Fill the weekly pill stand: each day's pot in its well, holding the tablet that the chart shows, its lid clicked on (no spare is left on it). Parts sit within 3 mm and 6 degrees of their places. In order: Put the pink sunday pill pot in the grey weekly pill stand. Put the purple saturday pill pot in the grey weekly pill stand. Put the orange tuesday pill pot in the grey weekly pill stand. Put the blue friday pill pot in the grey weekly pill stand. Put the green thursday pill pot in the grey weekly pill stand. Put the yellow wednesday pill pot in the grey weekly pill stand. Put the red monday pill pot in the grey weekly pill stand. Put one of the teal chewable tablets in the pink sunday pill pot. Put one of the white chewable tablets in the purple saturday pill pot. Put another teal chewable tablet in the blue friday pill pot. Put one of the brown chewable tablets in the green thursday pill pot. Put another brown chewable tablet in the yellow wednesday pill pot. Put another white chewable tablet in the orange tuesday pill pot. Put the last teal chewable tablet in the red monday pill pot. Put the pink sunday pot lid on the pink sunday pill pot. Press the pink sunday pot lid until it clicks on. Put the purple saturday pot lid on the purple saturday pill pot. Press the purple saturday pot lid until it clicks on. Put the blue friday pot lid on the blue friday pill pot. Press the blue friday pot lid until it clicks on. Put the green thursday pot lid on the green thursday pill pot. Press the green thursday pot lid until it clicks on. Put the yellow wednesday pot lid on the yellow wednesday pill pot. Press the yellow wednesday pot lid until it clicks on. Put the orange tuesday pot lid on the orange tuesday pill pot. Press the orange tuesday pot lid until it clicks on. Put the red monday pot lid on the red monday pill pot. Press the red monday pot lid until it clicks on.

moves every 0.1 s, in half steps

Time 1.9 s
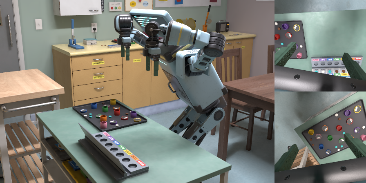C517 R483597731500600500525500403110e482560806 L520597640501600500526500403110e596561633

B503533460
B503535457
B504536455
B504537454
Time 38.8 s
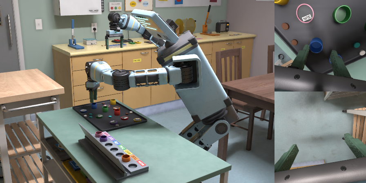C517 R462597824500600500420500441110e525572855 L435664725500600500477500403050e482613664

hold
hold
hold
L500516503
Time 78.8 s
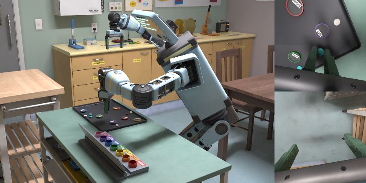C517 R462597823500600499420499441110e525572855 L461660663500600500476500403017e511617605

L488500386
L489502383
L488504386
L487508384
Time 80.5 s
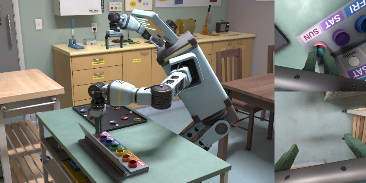C517 R461597823500600500420500441110e525572855 L455667613500600500476500403017e530613592

hold
hold
L500500500500500500523
hold
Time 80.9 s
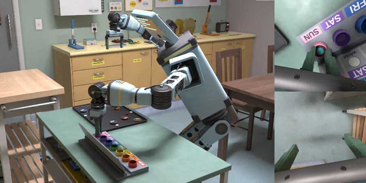C517 R462597823500600500420500441110e525572855 L455667613500600500477500403029e530613592

hold
hold
hold
hold
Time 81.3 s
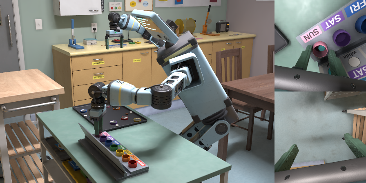C517 R462597823500600500420500441110e525572855 L455667613500600500477500403040e530613592

L502490513504500499500
L504484527509500499500
L505490528506500498500
L505502524
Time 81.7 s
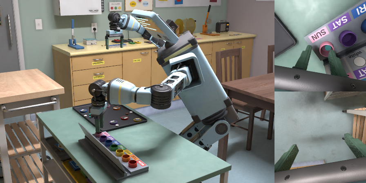C517 R462597823500600500420500441110e525572855 L456665618501600504477504403040e530613593

L502514513
L501522504
L500526500
L500528500
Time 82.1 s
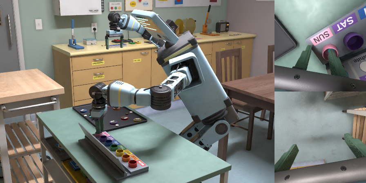C517 R462597823500600500420500441110e525572855 L456669619501600504477504403040e529614593

L500520500
L500508500
L501502502
L502502503
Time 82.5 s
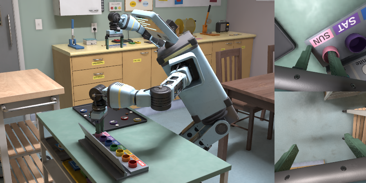C517 R462597823500600500420500441110e525572855 L456671619501600504477504403040e529615593

L502502506
L502502506
hold
L501500502
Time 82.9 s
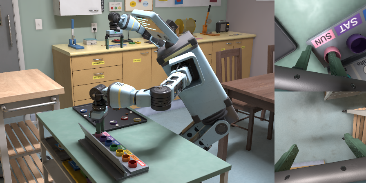C517 R462597823500600500420500441110e525572855 L457671620501600503477504403040e529615593

L501494502
L500482500
L498456497497500502500
L498440494492500503500
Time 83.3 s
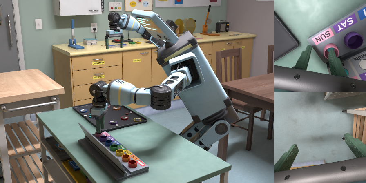C517 R461597823500600500420500441110e525572855 L457665620500600502477502403040e529614593

L499456496
L499484498
hold
hold
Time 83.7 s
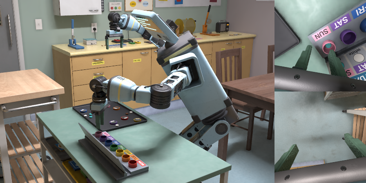C517 R461597823500600500420500441110e525572855 L456661619500600500477500403040e529613593

L506492513
L517486532500502500500
L533490560500512500500
L544502584499524498496
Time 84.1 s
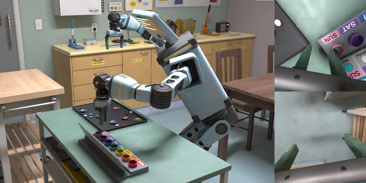C517 R462597823500600500420500441110e525572855 L462659628500600500471500404040e530612593

L551508596499532498500e492498503
L551510596500536500500e489502505
L550518595502536499500e484510509
L546530585502532499500
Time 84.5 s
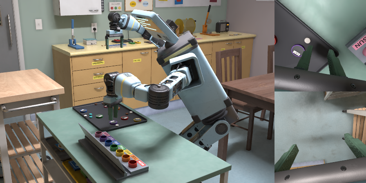C517 R462596823500600500420499441110e525572855 L472662649500600500447500415036e527613594

L532540559500522500500
L516542530500510500500
L505528511
hold
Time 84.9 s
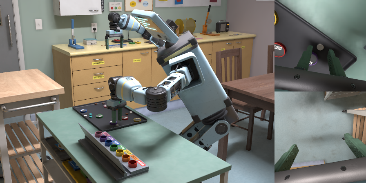C517 R461597823500600500420500441110e525572855 L476669655500600499441499419036e525617596

hold
hold
L500514500
L500528500
L500534500
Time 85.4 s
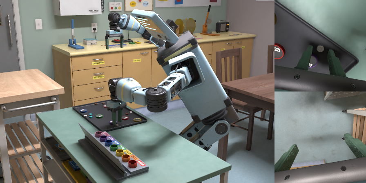C517 R462597823500600500420500441110e525572855 L476672655500600500441500419036e525618596

L497528500
L500516500
hold
hold
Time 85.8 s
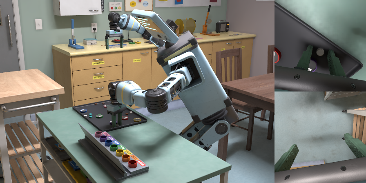C517 R462597823500600500420500441110e525572855 L476676655500600500441500419036e525619596

L500500500500500500477
hold
hold
hold
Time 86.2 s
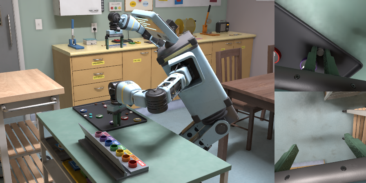C517 R462597823500600500420500441110e525572855 L476676655500600500441500419017e525619596

hold
L500500500500500500496
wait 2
L500482500
L499460496
L494440477500496500500
